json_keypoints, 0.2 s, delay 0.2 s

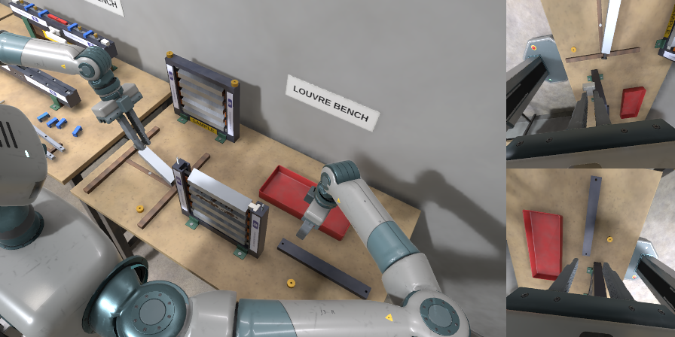R 534 -314 993, 1 16 -99, -100 0 -1, 60. L 461 205 1078, 0 -40 -92, 100 0 0, 15. Base. Camera 0 -437 1902, 54 31 -79, 53 -84 3
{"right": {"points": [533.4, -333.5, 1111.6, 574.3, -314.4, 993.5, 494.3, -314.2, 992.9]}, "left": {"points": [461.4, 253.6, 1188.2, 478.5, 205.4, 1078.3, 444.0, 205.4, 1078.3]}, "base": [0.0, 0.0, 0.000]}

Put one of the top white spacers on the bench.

{"right": {"points": [519.9, -292.0, 1196.6, 559.6, -260.2, 1080.8, 479.6, -260.3, 1081.0]}, "left": {"points": [431.5, 294.9, 1083.5, 442.0, 245.8, 974.1, 421.5, 245.8, 974.0]}, "base": [0.1, -0.1, 0.000]}
